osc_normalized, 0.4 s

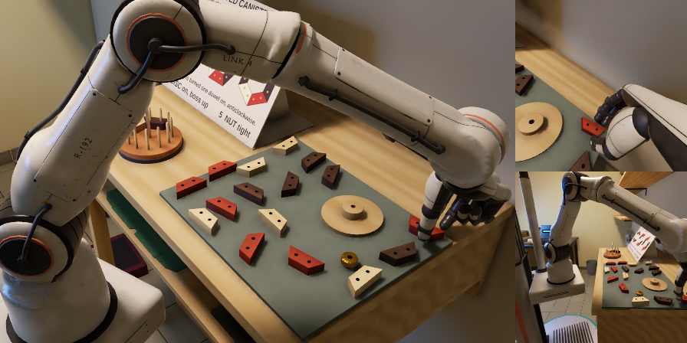R 514 -457 42, 3 16 -99, 98 -21 -1, 33, tips 21 39 176, 34 94 178, 9 94 178, -14 57 94, -30 55 84. Base. Camera -276 -559 661, 70 42 -57, 52 -85 2

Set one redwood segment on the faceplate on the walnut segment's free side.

[0.001, 0.002, -0.044, 0.000, 0.000, 0.000, 0.71, 0.001, 0.034, 0.000, 0.000, -0.030, 0.000, 0.000, -0.030, 0.000, 0.000, 0.000, 0.000, 0.000, 0.000, 0.000, 0.000, 0.000, 0.000]
